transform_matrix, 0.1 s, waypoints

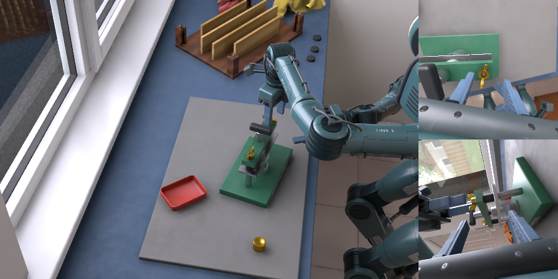R 412 26 126, 91 42 0, 0 -1 -100, 74. L 486 37 177, 0 -1 -100, -47 -88 1, 52. Base. Camera 429 1337 1305, 13 -71 -69, -98 -19 1
right matrix: 0.416 0.004 0.909 0.412 -0.909 -0.009 0.416 0.026 0.009 -1.000 0.000 0.126; gripper: 0.074
left matrix: 0.884 -0.468 -0.004 0.486 -0.468 -0.884 -0.007 0.037 0.000 0.008 -1.000 0.177; gripper: 0.052
base: 0.000 0.000 0.000

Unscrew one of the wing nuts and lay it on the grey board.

right matrix: 0.417 0.007 0.909 0.412 -0.909 -0.008 0.417 0.026 0.010 -1.000 0.003 0.126
left matrix: 0.876 -0.483 -0.001 0.459 -0.483 -0.876 -0.007 0.019 0.003 0.007 -1.000 0.177
